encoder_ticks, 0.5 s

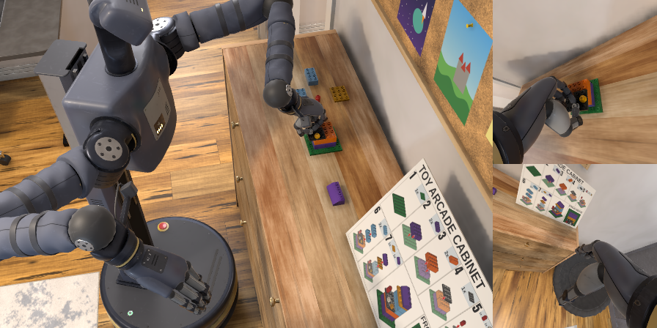R joints 60 119 -33 109 114 -75 2, 337 -509 277, 0 0 -100, 100 0 0, 96, tips 15 -12 123, 21 106 124, 4 106 125, -13 107 122, -28 104 102. L joints 102 29 -104 114 67 -102 126, 505 137 56, -1 3 -100, -72 -70 -1, 4, tips 18 -34 106, 18 -59 109, 7 -45 62, -10 -43 56, -22 -42 51. Torso joints 706. Base. Camera 606 -930 1187, -17 62 -77, 97 22 -4
2726,3404,1674,3292,3340,1193,2075,96,15,-12,123,21,106,124,4,106,125,-13,107,122,-28,104,102,3203,2380,864,3340,2808,883,3482,4,18,-34,106,18,-59,109,7,-45,62,-10,-43,56,-22,-42,51,706,0,0,2048

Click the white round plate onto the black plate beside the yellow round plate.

2725,3403,1675,3292,3340,1193,2075,96,15,-12,123,21,106,124,4,106,125,-13,107,122,-28,104,102,3196,2379,860,3338,2802,887,3484,0,18,-40,103,20,-50,104,7,-45,62,-10,-42,56,-21,-42,51,706,0,0,2048
